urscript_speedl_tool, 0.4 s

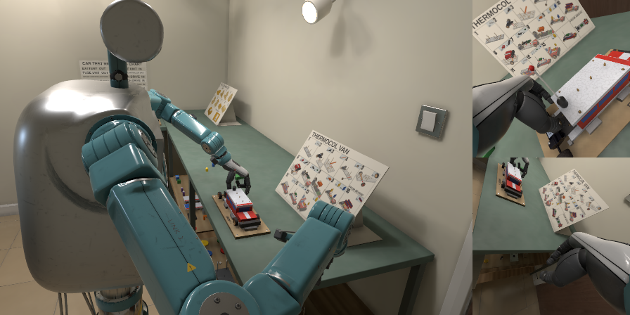R 206 488 572, 0 100 0, 44 0 90, 8, tips 16 30 124, 15 63 125, 7 44 75. L 29 560 1103, 0 98 -17, -99 -3 -15, 24, tips 15 -20 125, 15 -74 125, 6 -44 74. Base. Camera 600, 1 35 94, 100 -4 0

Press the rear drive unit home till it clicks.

speedl(in_tool([0.000, 0.000, 0.000, 0.00, 0.00, 0.00]), a=5) # right
rq_move(234) # right
set_thumb([0.000, 0.000, 0.000]) # right
set_index([0.000, 0.000, 0.000]) # right
set_middle([0.000, 0.000, 0.000]) # right
speedl(in_tool([0.013, 0.071, -0.014, 0.11, 0.33, -0.27]), a=5) # left
rq_move(189) # left
set_thumb([0.000, 0.000, 0.000]) # left
set_index([0.000, 0.000, 0.000]) # left
set_middle([0.000, 0.000, 0.000]) # left
set_base([0.000, 0.000, 0.000])
